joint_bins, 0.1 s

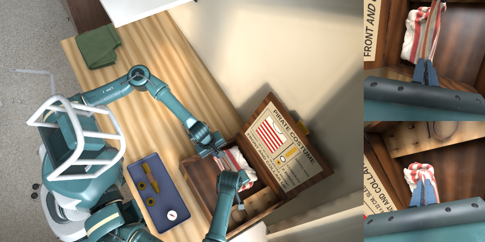R joints 126 56 -123 106 -88 68 138, 514 -287 126, 37 0 -93, -93 0 -37, 5. L joints 105 -1 -98 76 -91 63 -13, 516 -149 126, 36 -31 -88, -92 0 -38, 5. Torso joints 251. Base. Camera 130 -411 1284, 25 36 -90, 87 -48 5

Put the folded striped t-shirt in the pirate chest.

127 131 127 133 125 128 131 0 127 129 127 134 126 127 134 0 128 128 128 128
